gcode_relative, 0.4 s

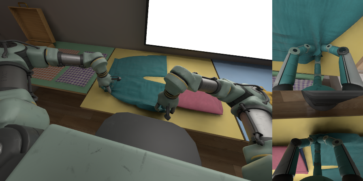R 339 -70 71, 0 0 -100, 50 87 0, 2, tips 0 -10 144, 7 4 143, -8 4 142. L 426 297 13, 0 0 -100, -75 -66 0, 14, tips 0 17 143, 12 -6 142, -11 -6 141. Base. Camera 96 18 543, 57 14 -81, 24 -97 0

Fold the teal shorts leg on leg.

T1 G91 G1 X0.0 Y0.0 Z0.0 A0.0 B0.0 C0.0 S17.0
T2 G91 G1 X0.0 Y0.0 Z0.0 A0.0 B0.0 C0.0 S50.3
T2 M100 (thumb) 0.0 9.7 1.6
T2 M100 (index) 12.2 -8.0 3.0
T2 M100 (middle) -12.6 -7.2 3.8
